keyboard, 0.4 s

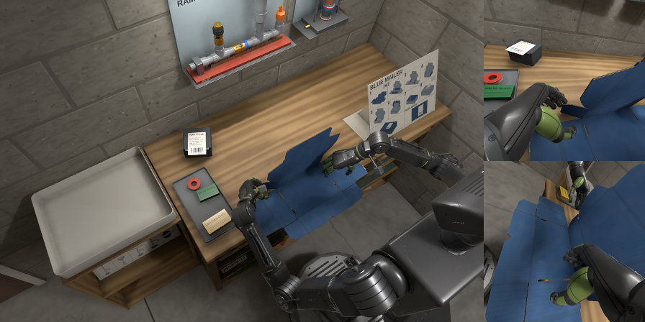R 392 1135 620, 2 100 1, -100 2 -6, 73, tips 15 4 125, 21 92 126, 4 91 125, -12 91 122, -28 92 108. L 86 1119 541, 64 69 33, 54 -11 -83, 49, tips 15 -15 124, 21 -79 125, 4 -79 125, -12 -81 121, -28 -82 109. Base. Camera 1990, 0 86 51, 100 0 0

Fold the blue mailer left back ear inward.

R> a55 f20 s7 q16 j1 x11 thumb 0 -2 -2 index 0 -5 -1 middle 0 -3 0 ring 0 -3 0 little 0 -2 0 L> a22 f2 w39 i1 q1 j3 x9 thumb 0 -6 0 index 0 6 0 middle 0 4 0 ring 0 5 0 little 0 4 0
